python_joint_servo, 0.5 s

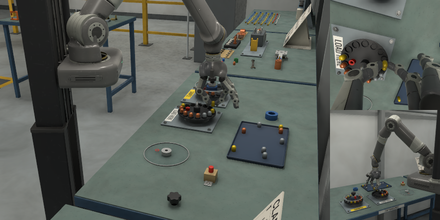R joints -40 41 -36 118 34 37 -23, 537 77 88, 5 -1 -100, 98 -21 5, 10, tips 0 -18 175, 30 95 177, 0 15 178, -30 94 176. Torso joints 873. Base. Camera 316 -1314 666, 1 91 -41, 100 -2 0
arm.servo_j([-0.700, 0.710, -0.621, 2.055, 0.586, 0.644, -0.405])
arm.gripper.move(0.010)
arm.move_thumb(0.000, -0.018, 0.175)
arm.move_index(0.030, 0.095, 0.177)
arm.move_middle(0.000, 0.015, 0.178)
arm.move_ring(-0.030, 0.094, 0.176)
torso.move(0.873)
base.move(0.000, 0.000, 0.000)

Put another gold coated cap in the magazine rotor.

arm.servo_j([-0.686, 0.731, -0.599, 2.054, 0.621, 0.620, -0.423])
arm.gripper.move(0.000)
arm.move_thumb(0.000, -0.010, 0.172)
arm.move_middle(0.000, 0.002, 0.173)
